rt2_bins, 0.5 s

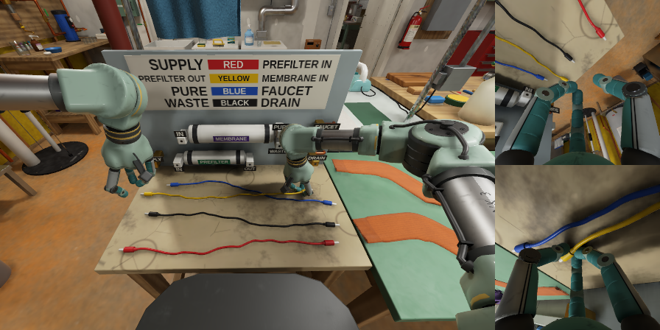R 561 -190 15, 9 -26 -96, 91 41 -2, 6, tips 0 -22 146, 4 0 146, -6 2 148. L 438 284 181, 6 27 -96, -95 30 3, 19, tips 0 36 147, 8 -4 147, -8 -4 147. Base. Head 0 41. Camera 110 1 527, 75 0 -66, 0 -100 0

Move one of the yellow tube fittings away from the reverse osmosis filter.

0 128 128 161 128 128 128 227 128 123 131 134 131 134 123 131 134 128 128 128 128 128 128 222 128 128 128 128 128 128 128 128 128 128 128 128 128 128
